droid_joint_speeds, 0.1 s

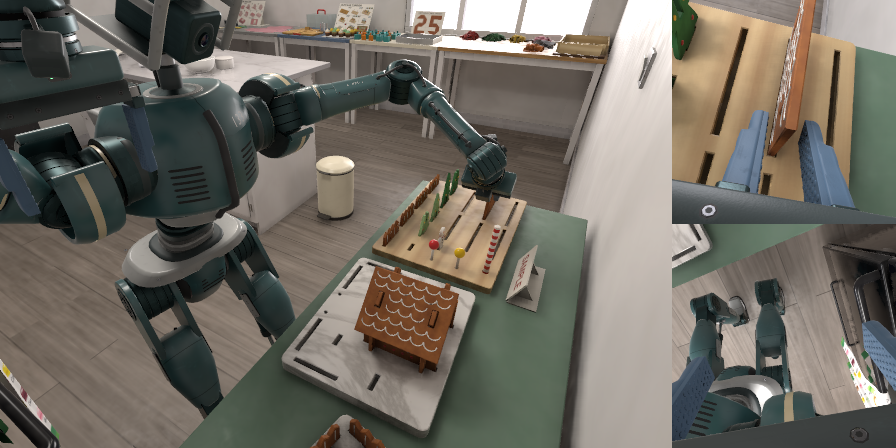R joints 157 56 -106 112 -39 112 -118, 270 -239 393, 0 0 -100, 0 -100 0, 110. L joints 109 62 -128 90 62 -95 126, 455 545 93, -9 70 -71, 99 13 0, 24. Torso joints 365. Base. Camera 700 -355 573, -54 64 -55, 77 64 -1

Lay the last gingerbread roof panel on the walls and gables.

[0.00, 0.00, 0.00, 0.00, 0.00, 0.00, 0.00, 0.00, 0.00, 0.00, 0.00, 0.00, 0.00, 0.00, 0.00, 1.00, 0.000, 0.000, 0.000, 0.00]
